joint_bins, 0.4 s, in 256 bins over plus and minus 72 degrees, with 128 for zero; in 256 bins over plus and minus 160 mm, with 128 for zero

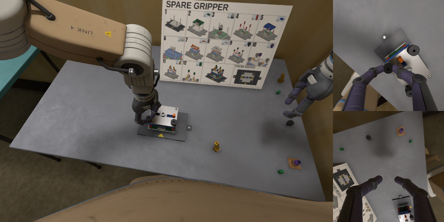R joints 126 64 -126 125 -79 10 -1, 303 -394 217, 0 0 -100, -85 52 0, 27, tips 0 -22 145, 0 22 146. L joints 101 -10 -123 85 -56 12 -45, 358 33 109, 0 1 -100, 63 -78 -1, 14, tips 0 15 146, 0 -16 146. Torso joints 521. Base. Head -5 60. Camera 87 -8 623, 50 -4 -87, -8 -100 0

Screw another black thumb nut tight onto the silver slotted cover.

128 128 128 128 128 128 128 55 128 128 128 128 128 128 128 129 129 129 127 127 110 1 128 128 128 128 128 128 128 128 128 128 128 128
